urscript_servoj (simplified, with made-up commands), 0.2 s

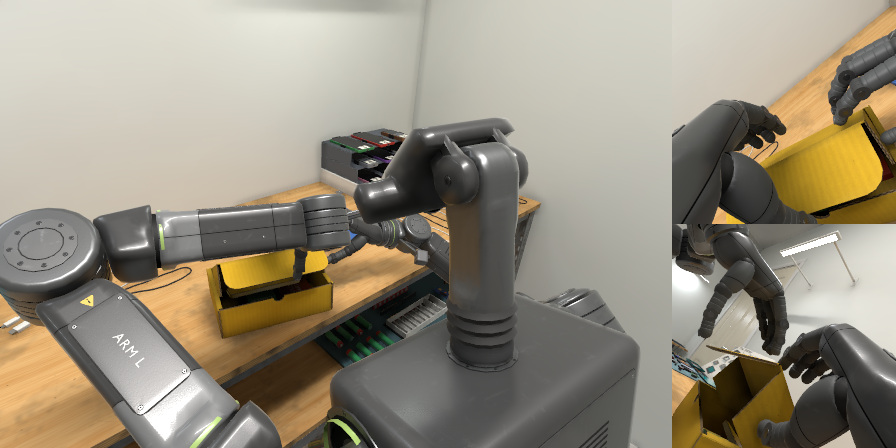R joints 50 39 -24 106 129 -44 -60, 518 -69 948, 22 88 -43, 9 42 90, 53, tips 15 13 124, 21 81 125, 4 81 125, -12 82 122, -28 84 109. L joints 132 25 -90 125 61 -94 99, 485 23 984, 36 -3 -93, -93 1 -36, 86, tips 15 4 124, 21 -97 125, 4 -97 125, -13 -98 122, -28 -98 105. Torso joints 136. Base. Camera -92 293 1384, 74 -49 -47, -54 -84 3
right: servoj([0.8750, 0.6790, -0.4240, 1.8534, 2.2500, -0.7677, -1.0460])
right: rq_move(113)
right: set_thumb([0.015, 0.013, 0.124])
right: set_index([0.021, 0.081, 0.125])
right: set_middle([0.004, 0.081, 0.125])
right: set_ring([-0.012, 0.082, 0.122])
right: set_little([-0.028, 0.084, 0.109])
left: servoj([2.3020, 0.4445, -1.5626, 2.1898, 1.0560, -1.6357, 1.7293])
left: rq_move(27)
left: set_thumb([0.015, 0.004, 0.124])
left: set_index([0.021, -0.097, 0.125])
left: set_middle([0.004, -0.097, 0.125])
left: set_ring([-0.013, -0.098, 0.122])
left: set_little([-0.028, -0.098, 0.105])
set_torso([0.136])
set_base([0.000, 0.000, 0.0000])

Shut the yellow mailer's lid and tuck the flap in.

right: servoj([0.8668, 0.6835, -0.4160, 1.8526, 2.2567, -0.7746, -1.0514])
right: rq_move(115)
right: set_little([-0.028, 0.083, 0.110])
left: servoj([2.2816, 0.3724, -1.6373, 2.2470, 0.9593, -1.7106, 1.8688])
left: rq_move(28)
set_torso([0.137])
